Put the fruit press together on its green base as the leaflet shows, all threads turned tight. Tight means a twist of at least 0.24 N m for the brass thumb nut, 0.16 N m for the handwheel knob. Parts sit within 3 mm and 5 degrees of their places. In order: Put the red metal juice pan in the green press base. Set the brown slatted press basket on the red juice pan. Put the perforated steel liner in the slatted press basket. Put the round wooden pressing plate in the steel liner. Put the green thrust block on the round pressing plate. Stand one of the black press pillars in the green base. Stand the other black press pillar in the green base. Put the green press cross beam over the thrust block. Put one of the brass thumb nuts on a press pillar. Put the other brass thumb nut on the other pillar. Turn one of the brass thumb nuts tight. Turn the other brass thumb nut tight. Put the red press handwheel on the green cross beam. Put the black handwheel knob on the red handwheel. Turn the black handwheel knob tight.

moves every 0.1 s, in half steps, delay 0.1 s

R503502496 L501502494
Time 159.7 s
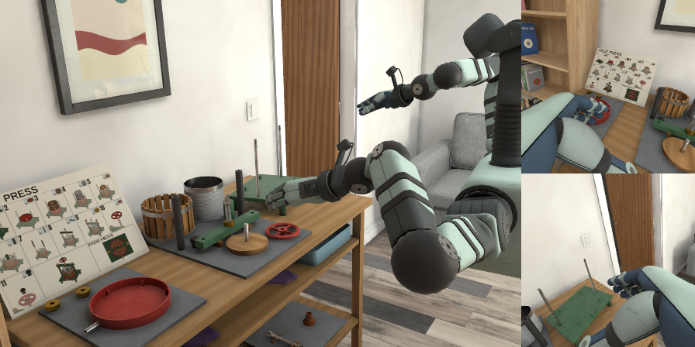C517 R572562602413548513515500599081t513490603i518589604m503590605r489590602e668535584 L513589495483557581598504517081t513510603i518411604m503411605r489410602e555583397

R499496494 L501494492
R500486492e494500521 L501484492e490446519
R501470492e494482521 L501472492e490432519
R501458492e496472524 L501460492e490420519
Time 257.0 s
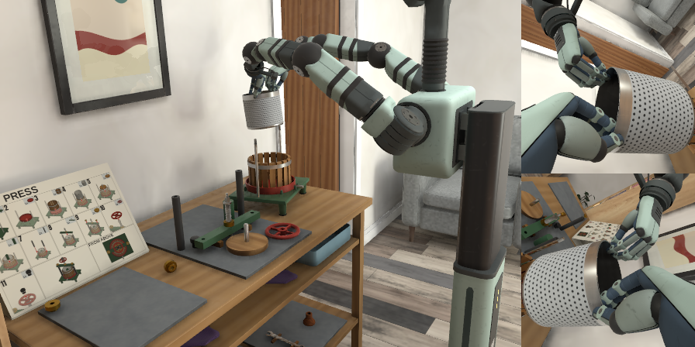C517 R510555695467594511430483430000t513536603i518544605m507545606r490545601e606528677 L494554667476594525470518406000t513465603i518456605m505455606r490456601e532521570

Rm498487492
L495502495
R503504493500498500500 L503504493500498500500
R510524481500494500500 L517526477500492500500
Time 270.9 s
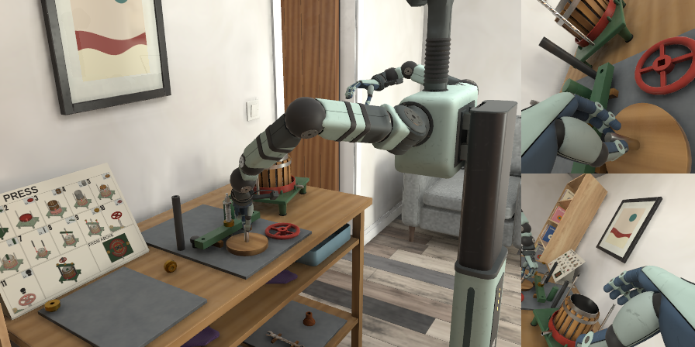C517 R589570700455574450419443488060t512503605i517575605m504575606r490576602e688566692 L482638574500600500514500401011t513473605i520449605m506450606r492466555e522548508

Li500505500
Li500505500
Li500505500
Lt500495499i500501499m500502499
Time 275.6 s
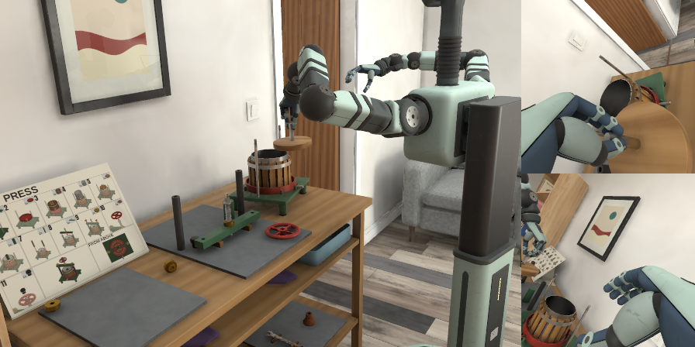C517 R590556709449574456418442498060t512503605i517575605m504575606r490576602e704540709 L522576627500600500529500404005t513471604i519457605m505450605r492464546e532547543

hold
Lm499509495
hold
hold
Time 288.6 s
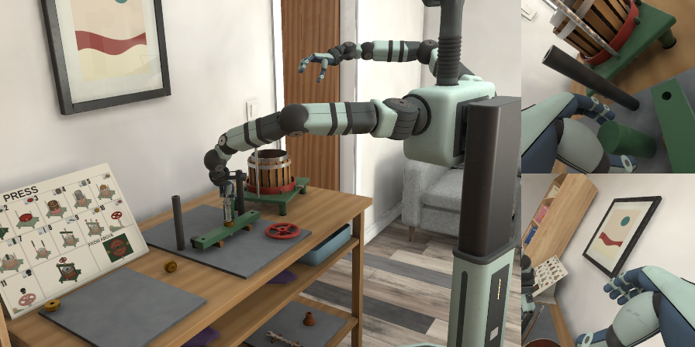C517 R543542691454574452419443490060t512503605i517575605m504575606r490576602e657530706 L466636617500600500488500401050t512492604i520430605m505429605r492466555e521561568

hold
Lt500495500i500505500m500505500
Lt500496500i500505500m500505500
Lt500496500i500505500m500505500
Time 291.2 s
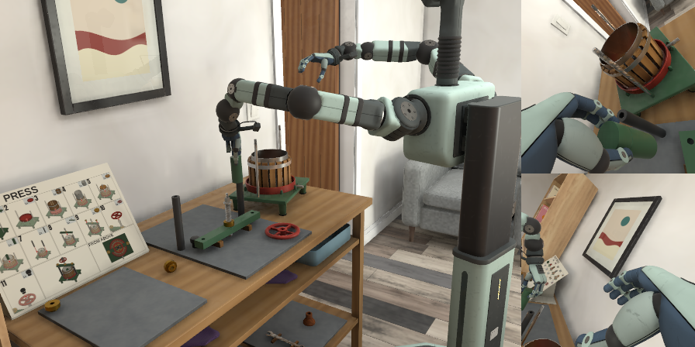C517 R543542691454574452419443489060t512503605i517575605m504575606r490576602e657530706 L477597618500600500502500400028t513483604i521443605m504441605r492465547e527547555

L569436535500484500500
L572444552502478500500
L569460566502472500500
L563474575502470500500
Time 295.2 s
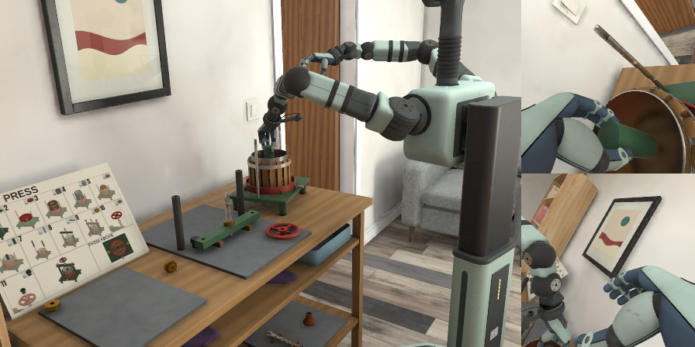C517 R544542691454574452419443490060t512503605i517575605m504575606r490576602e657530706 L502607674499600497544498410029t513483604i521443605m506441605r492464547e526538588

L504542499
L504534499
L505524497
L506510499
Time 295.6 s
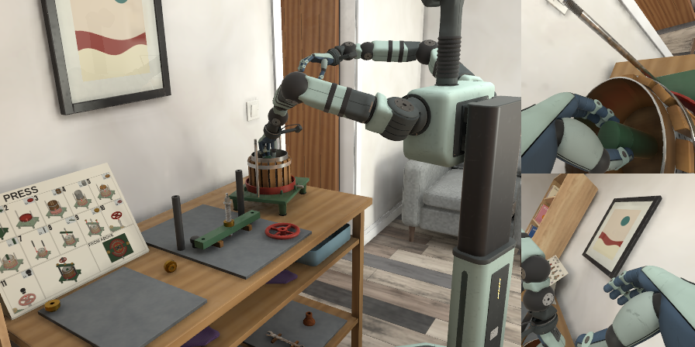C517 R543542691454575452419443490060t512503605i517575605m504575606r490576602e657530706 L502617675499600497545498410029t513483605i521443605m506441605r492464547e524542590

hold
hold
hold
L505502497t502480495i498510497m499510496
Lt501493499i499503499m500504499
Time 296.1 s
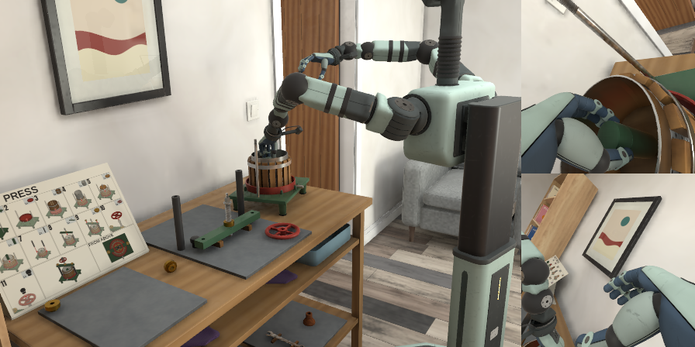C517 R543542691454574452419443490060t512503605i517575605m504575606r490576602e657530706 L502618675498600498545498410028t513483604i521443605m506441605r492464547e524542590

Lt500501500i500499500m501500500
Lm501500500
Lt500501500m500499500
Li500499500
R504498499 Lt500503500i500497500m500498500
L502498498t500505500i500492500m500494500r500501502
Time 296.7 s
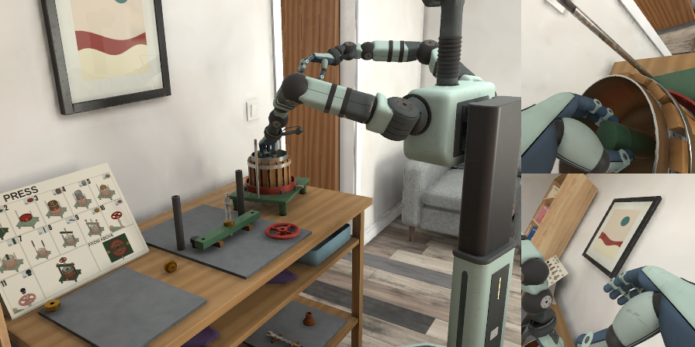C517 R544542691454574452419443490060t512503605i517575605m504575606r490576602e657530706 L502618675499600497544498410033t513485605i521441605m506439606r492464547e524543590

Lt500507500i499490500m499490499r500501504
Li499492500r500501504
Lm500496500r500501505
Lr500501504
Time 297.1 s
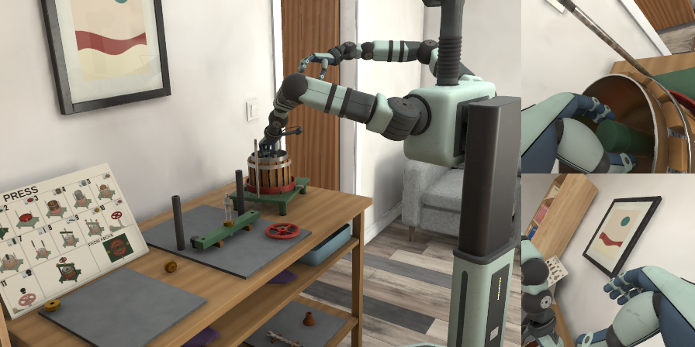C517 R544542691454574452419443489060t512503605i517575605m504575606r490576602e657530706 L502618674499600497544498410048t513491605i520431605m505430605r492465550e524543590

Lr500501503
Lr500501502
hold
Lr500500501
hold
L502492498
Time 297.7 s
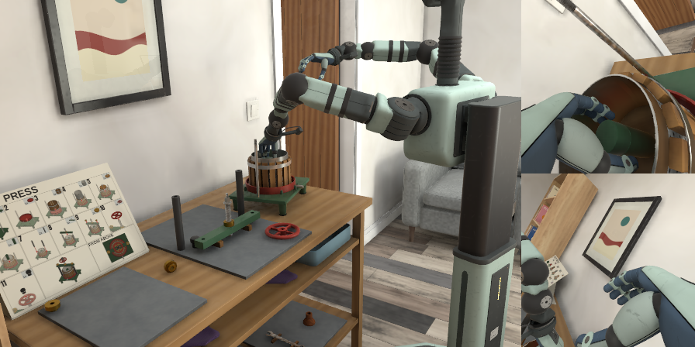C517 R544542691454574452419443490060t512503605i517575605m504575606r490576602e657530706 L502618674499600497544498410051t513493605i520430605m506429606r492466555e524543590

L502462498500502500500
L500426498500504500500
L496404491500506500500
L491398482500506500500t500498500i500502500m500502500e512468480
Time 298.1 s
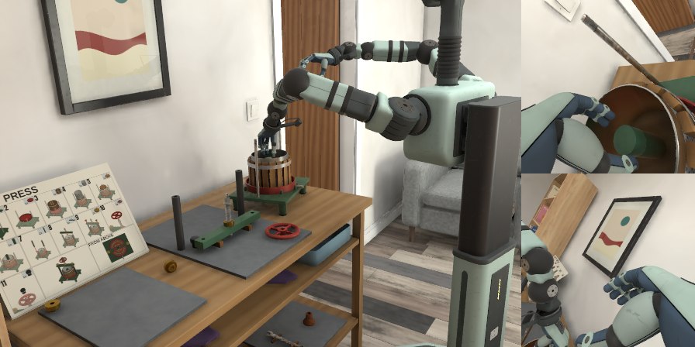C517 R543542691454574452419443490060t512503605i517575605m504575606r490576602e657530706 L502608674498600497543498410051t513493605i520430605m506429606r492466556e525539589

L484400468500508500500t500495500i500505500m500505500
L475406459500508500500m500505500
L469420451500508500500t500495500i500504500m500504500
L468434445500510500500t500494499m500503499r500500499
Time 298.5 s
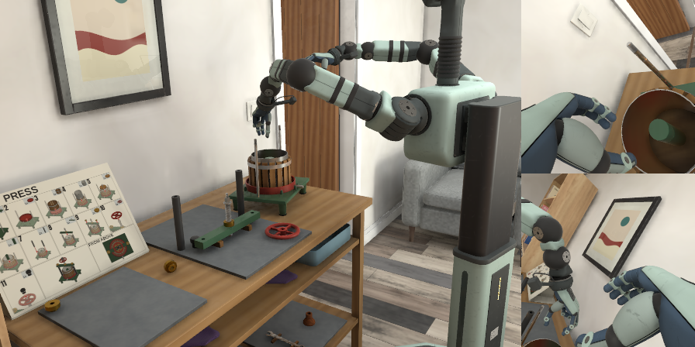C517 R544542691454574452419443490060t512503605i517575605m504575606r490576602e657530706 L497587667498600498537499407042t513488605i520434605m506434606r492466556e528532581

L460446433500512498500t499500500m500501500r500500499
L454462422498512498500t500498500i500502500m500502500
L452488420500512500500t500501500i500501500m499500500r500500501
L454512420500512500500i500499500r500500501
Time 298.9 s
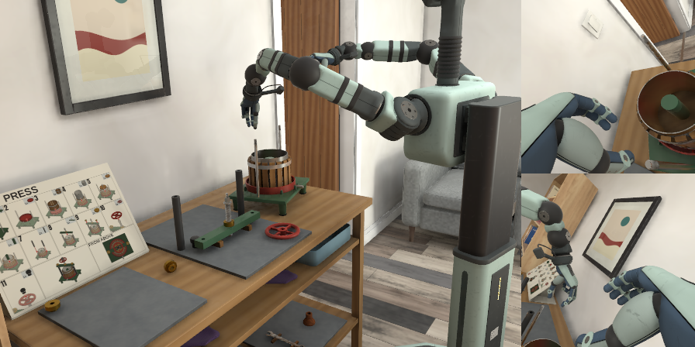C517 R544542691454574452419443490060t512503605i517575605m504575606r490576602e657530706 L488578652499600499529499404037t513486604i520436605m506436605r492466555e529530573

L457536425500512500500i500499500m500499500
L464554434500510500500
L471572448500510500500e485544481
L479584459500510500500e484548487
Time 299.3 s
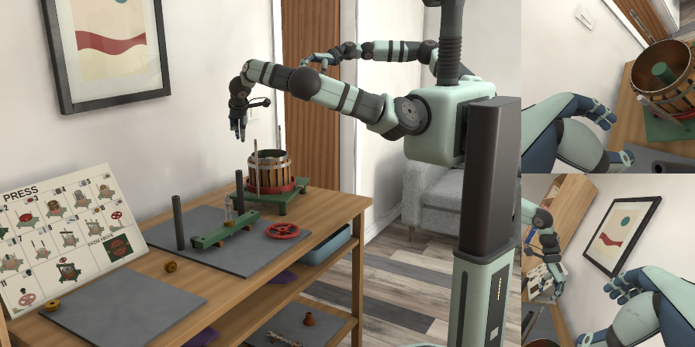C517 R543542691454575452419443489060t512503605i517575605m504575606r490576602e656530706 L479587637500600500521500402038t513486604i520435605m505435605r492466556e528536564

L489586473500508500500
L498572487500506500500
L505542495
hold
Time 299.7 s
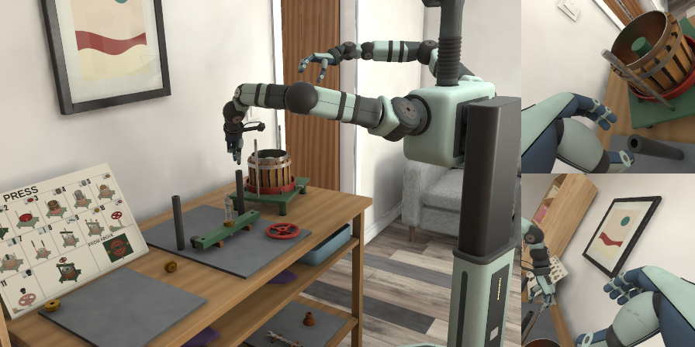C517 R543542691454575452419443490060t512503605i517575605m504575606r490576602e657530706 L476604633500600500515500401038t513486604i520435605m505435605r492466556e526545561

L504498499500500500500
hold
hold
L505518497
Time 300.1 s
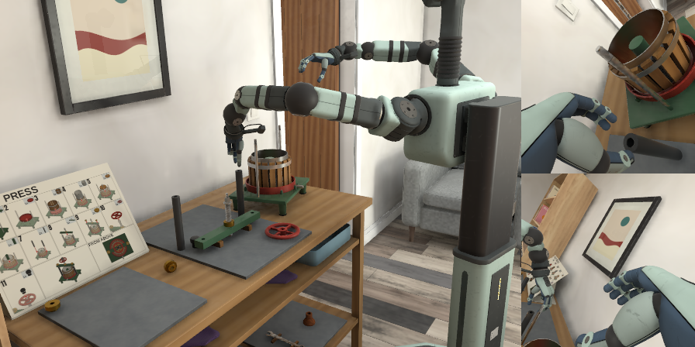C517 R544542691454574452419443490060t512503605i517575605m504575606r490576602e657530706 L476605633500600500515500401038t513486604i520435605m505435605r492466556e525546561

L507538495
L507546495
L505538497
L504522499
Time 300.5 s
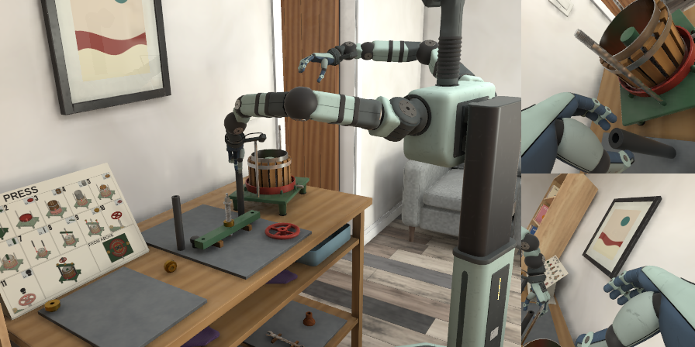C517 R543542691454574452419443490060t512503605i517575605m504575606r490576602e657530706 L476613632500600500515500401038t513486604i520435605m505435605r492466556e525549560

hold
hold
Lt500499500i500502500m500502500
Lt500495500i500505500m500505500
Li500505500m500505500
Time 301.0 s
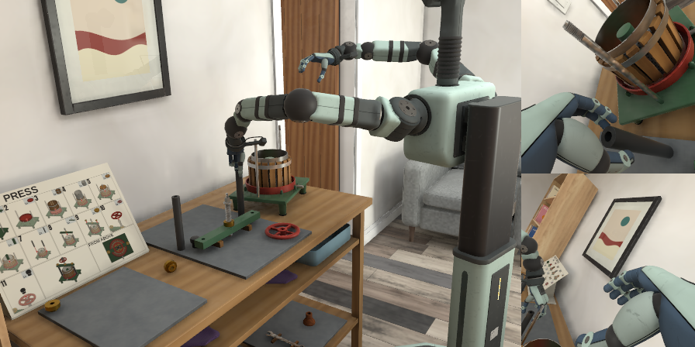C517 R544542691454574452419443490060t512503605i517575605m504575606r490576602e657530706 L476615632500600500515500401037t513486604i520436605m505436605r492466556e525550560

Lt500496500i500506500m500505500
Lt500497500i500506500m500505500
Lt500497500i500506500m500505500
Lt500497500i500506500m500505500
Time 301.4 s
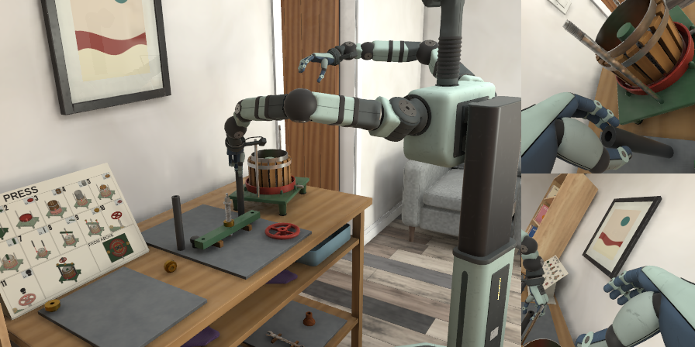C517 R543542691454574452419443490060t512503605i517575605m504575606r490576602e657530706 L476615632500600500515500401025t513481604i520444606m505443605r492466556e525550560

Lt500496500i500506500m500505500
Lt500496500i500506500m500505500
Lt500501500m500501500
Lt500493498i499503498m500503498r500500499
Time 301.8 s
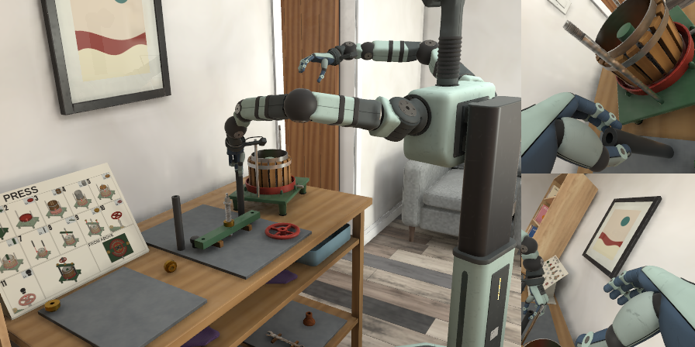C517 R544542691454574452419443490060t512503605i517575605m504575606r490576602e657530706 L476614632500600500515500401018t513479605i520450606m505447606r492466556e525550560

Lt501485496i499505497m500506497r500500497
Lt502480494i498507497m499508496
hold
Li499509497m499509496r500500498
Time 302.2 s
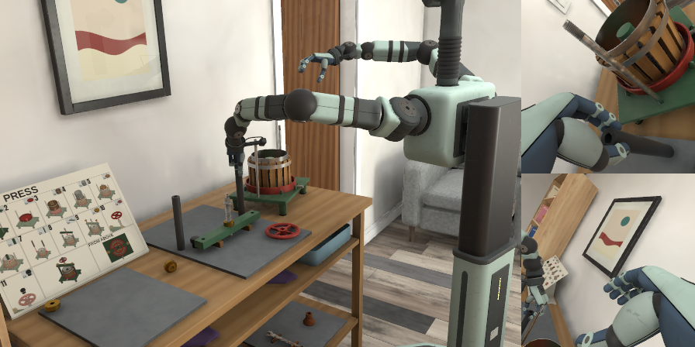C517 R543542691454574452419443490060t512503605i517575605m504575606r490576602e657530706 L476615632500600500515500401015t513476604i520450605m505448605r492466553e525550560

Lt501483495i499509497r500500498
Lr500500498
R504502503 L504492499
R505520527 L502464500r500500498
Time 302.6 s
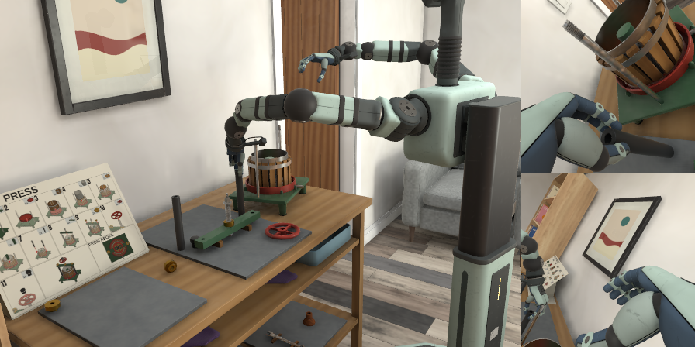C517 R543542691454574452419443489060t512503605i517575605m504575606r490576602e657530706 L476615632500600500515500401015t513476604i520451605m504448605r492466551e525550560

R504540554 L502430500
R504556574 L504402503
R505562580 L506394503r500499498
R507558573 L504392503
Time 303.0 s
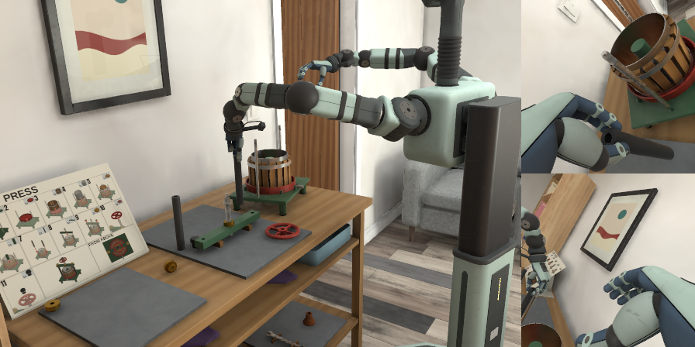C517 R543552704454574452419443490060t512503605i517575605m504575606r490576602e655536709 L476599632500600500515500401015t513476604i520451605m504448605r492466549e526545560

R505546558500498500500 L502394500
R504526533 L502392498e513448539
R502508509 L502392498r500499499e515448548
L504394499e518446556
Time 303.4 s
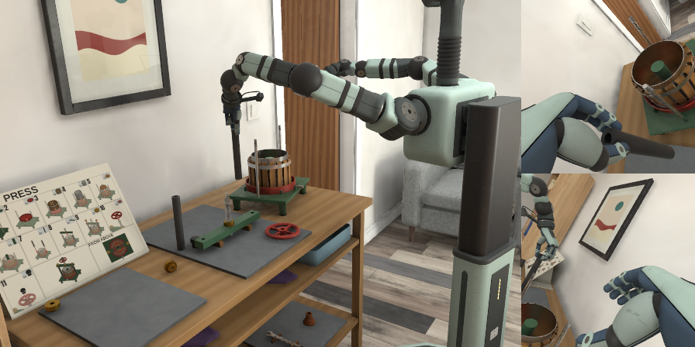C517 R543560715454574451419443489060t512503605i517575605m504575606r490576602e651544711 L476577632500600500515500401015t513476604i520451605m504448605r492465548e529534565

L506394501498500500500
L507396505
L508398512
L517404528
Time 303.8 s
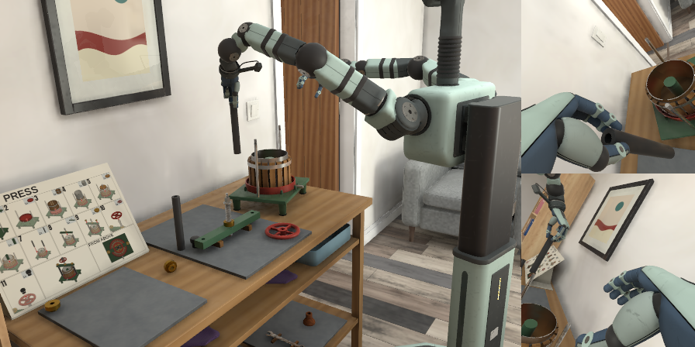C517 R543560714454575451419443489060t512503605i517575605m504575606r490576602e651544711 L476554633501600500515500401015t513476604i520451605m504448605r492464547e534522577

L530416546
L540444567
L550468581
L553486587e515500550
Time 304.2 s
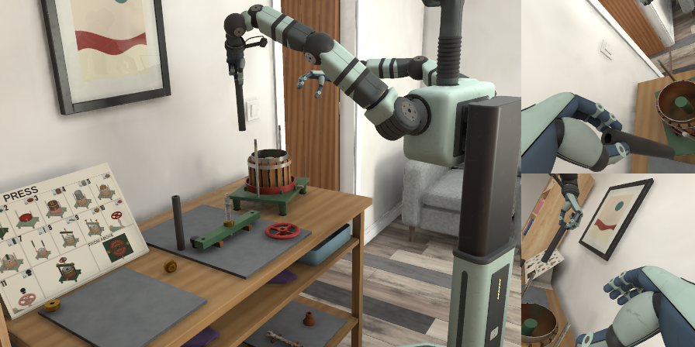C517 R543560714454574451419443489060t512503605i517575605m504575606r490576602e650544711 L482539644500600500515500401015t513476604i520451605m504448605r492464547e541516593

L554496590e515504552
L554500592502500500500e514508554
L552500589e516510556
L554498590e521512563
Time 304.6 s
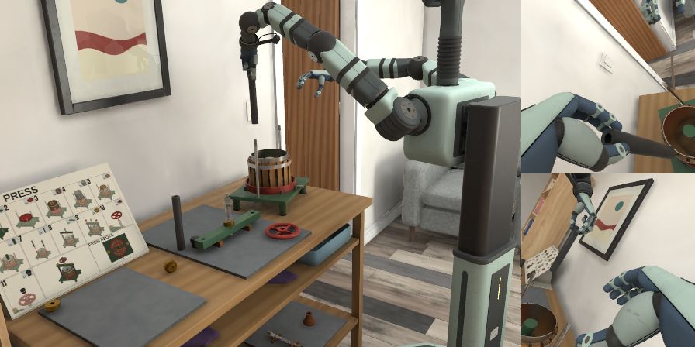C517 R543560714454574451419443489060t512503605i517575605m504575606r490576602e650544711 L493538664501600500515500401015t513476604i520451605m504448605r492464547e545515603

L556498590e526516568
L556500590e529520571
L554502590e529526571
L554504590e531532571
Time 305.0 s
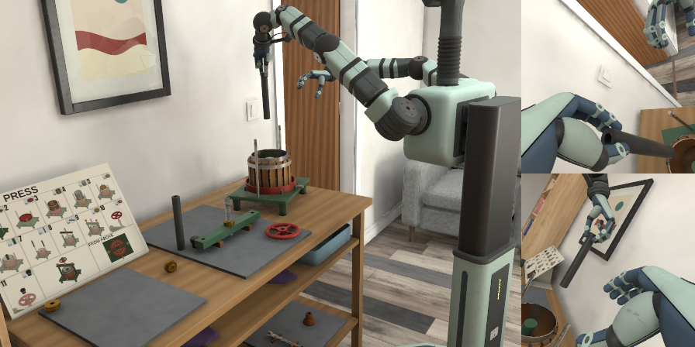C517 R543560715454574451419443489060t512503605i517575605m504575606r490576602e651544711 L504538684501600499515499401014t513476604i520451605m504448605r492464547e550517616

L551510583502500500500e528536564
L541526563e518532546
L525536537e507524528
L514524513e501516515
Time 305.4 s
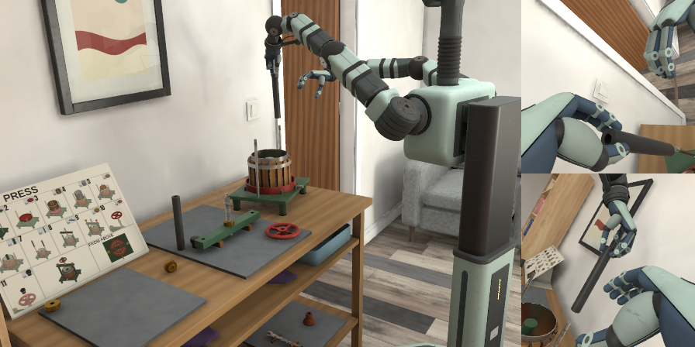C517 R544560715454574451419443489060t512503605i517575605m504575606r490576602e651544711 L513542701501600499515499401015t513476604i520451605m504448605r492464547e557523628

L504508499
hold
hold
hold
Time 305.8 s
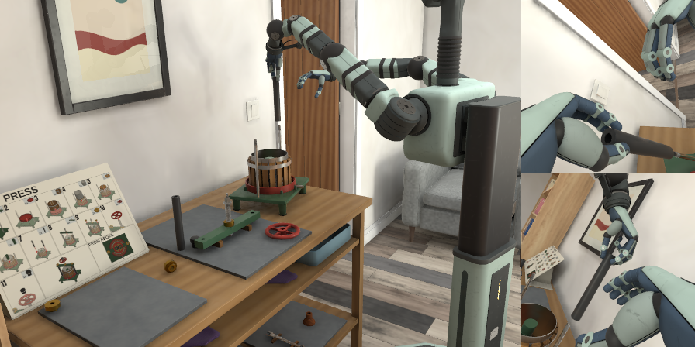C517 R543560714454574451419443489060t512503605i517575605m504575606r490576602e651544711 L513544702501600500515500401014t513476604i520451605m504448605r492464547e557525630

L505500495
R503498494
R503496493
hold
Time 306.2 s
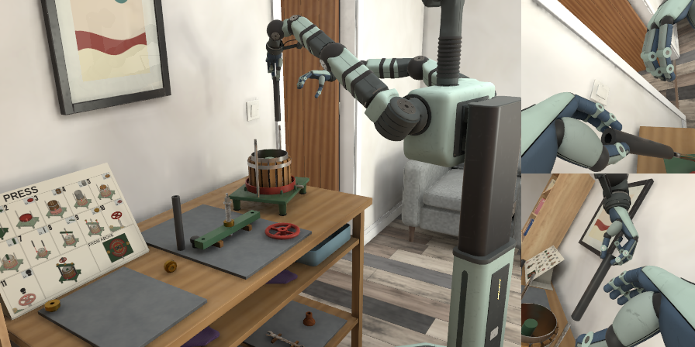C517 R544560714454574451419443489060t512503605i517575605m504575606r490576602e651544711 L513544702500600500515500401015t513476604i520451605m504448605r492464547e557525630

hold
hold
L508512491
L511522486
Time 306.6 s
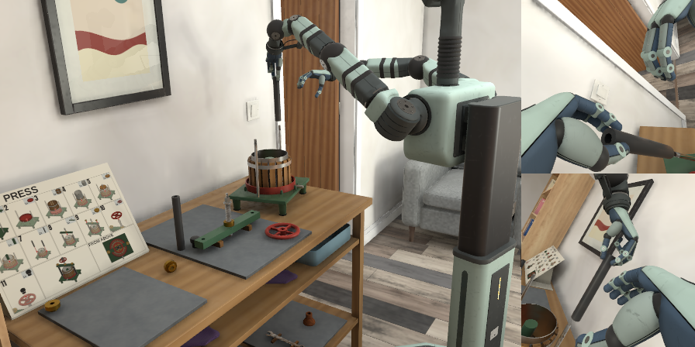C517 R544559714454574451419443489060t512503605i517575605m504575606r490576602e651544711 L513545702500600500515500401015t513476604i520451605m504448605r492464547e557525630

L509516485
hold
hold
hold
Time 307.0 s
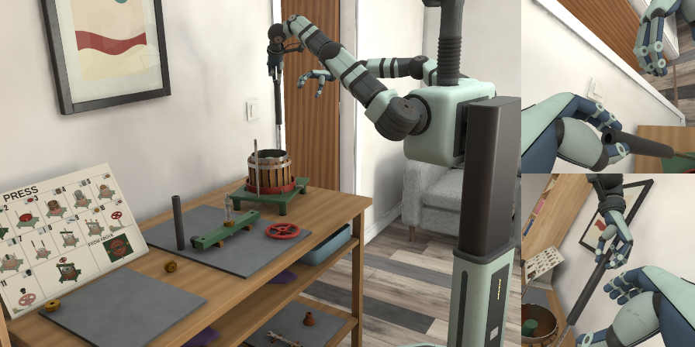C517 R544559714454574451419443489060t512503605i517575605m504575606r490576602e651544711 L514547701501600500515500401014t513476604i520451605m504448605r492464547e556524628

hold
hold
L505500493
L506502491t500482494m501509497r500499500
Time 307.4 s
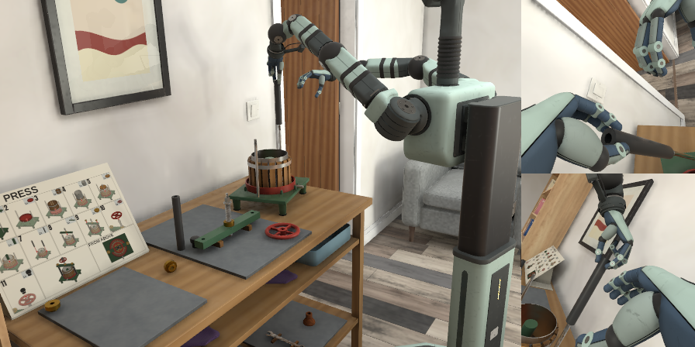C517 R544559714454574451419443489060t512503605i517575605m504575606r490576602e651544711 L514547701501600500515500401014t513476604i520451605m504448605r492464547e556524628

hold
hold
hold
L506498499501500506500
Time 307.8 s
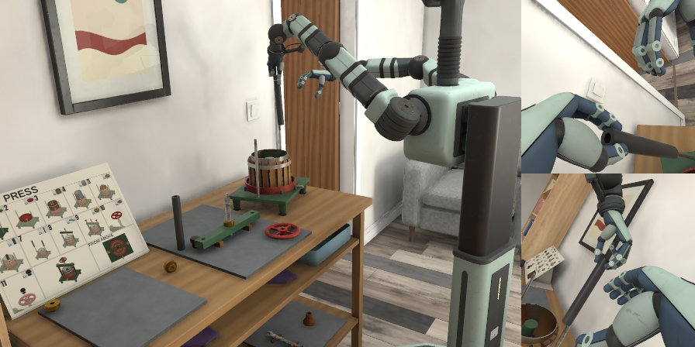C517 R544559714454574451419443489060t512503605i517575605m504575606r490576602e651544711 L514548700500600500515500401014t511476604i520451605m506447606r492463547e556524628

L507498503502500511500t503483494e508506512
L508498501
hold
Lt504483494m498510495
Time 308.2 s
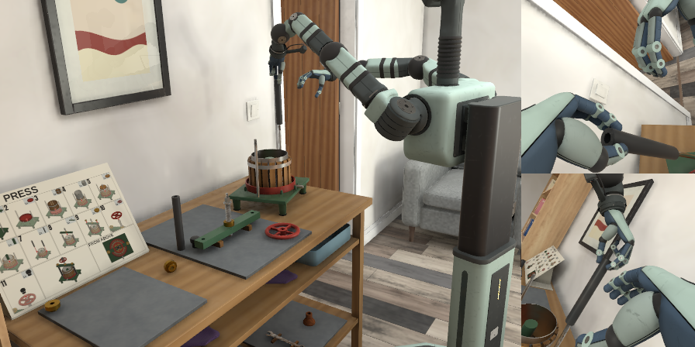C517 R544559714454574451419443489060t512503605i517575605m504575606r490576602e651544711 L515547702496600501515502401014t511476604i520451605m507447606r492463547e557524629

hold
hold
hold
L505502495
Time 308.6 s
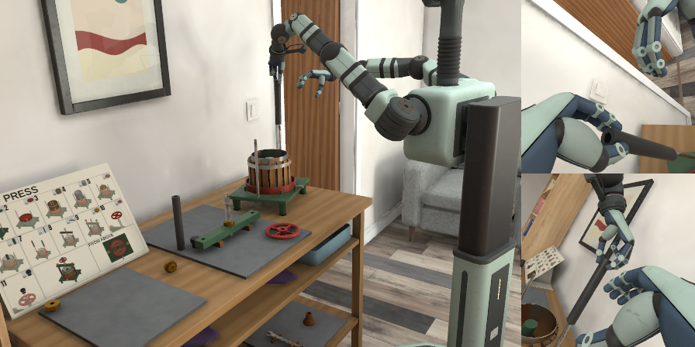C517 R544559714454574451419443489060t512503605i517575605m504575606r490576602e651544711 L515547701496600501515502401014t513476604i520451605m505447605r492463547e557524629

L505504495500504500500
L505506495500516500500
L505506495500530500500
L505504493502534500500
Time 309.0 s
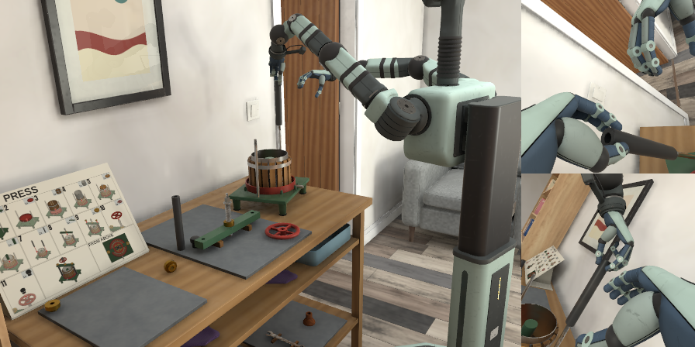C517 R544559714454574451419443489060t512503605i517575605m504575606r490576602e651544711 L515548702496600501507501400014t513476604i520451605m505448605r492463547e556524629

L505502493502534500500
L503500493500534498500
L505502493500532498500
L505504495500530500500
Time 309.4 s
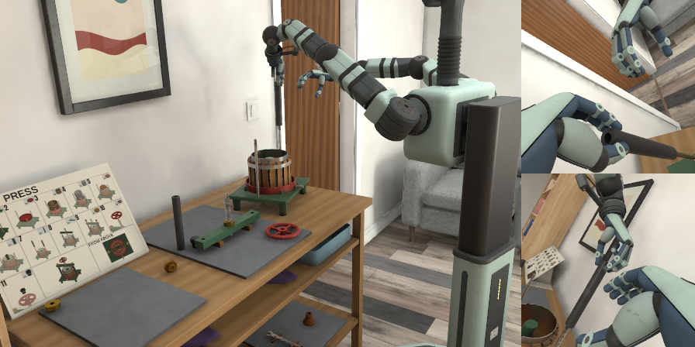C517 R544559714454574451419443489060t512503605i517575605m504575606r490576602e651544711 L515549701497600502481501402014t513476604i520451605m505448605r492463547e553525627

L505504495500526500500
L505502495500516500500
hold
hold
